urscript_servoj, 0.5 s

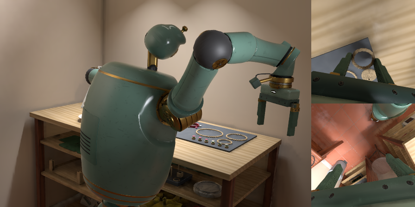R joints 38 136 -15 122 164 -98 42, 324 -422 277, 0 0 -100, 0 100 0, 110. L joints 114 99 -102 113 122 -107 39, 372 511 68, 0 0 -100, 15 99 0, 56. Torso joints 218. Base. Camera -490 -1164 565, 46 86 -22, 88 -47 5
servoj([0.6677, 2.3815, -0.2629, 2.1316, 2.8594, -1.7088, 0.7339]) # right
rq_move(0) # right
servoj([1.9827, 1.7309, -1.7850, 1.9774, 2.1214, -1.8641, 0.6877]) # left
rq_move(124) # left
set_torso([0.218])
set_base([0.000, 0.000, 0.0000])

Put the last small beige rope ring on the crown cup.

servoj([0.6671, 2.3801, -0.2635, 2.1321, 2.8574, -1.7077, 0.7341]) # right
servoj([2.0800, 1.9774, -1.6926, 1.9011, 2.2560, -2.1449, 0.5145]) # left
rq_move(148) # left
set_torso([0.219])
set_base([0.000, 0.000, -0.0002])
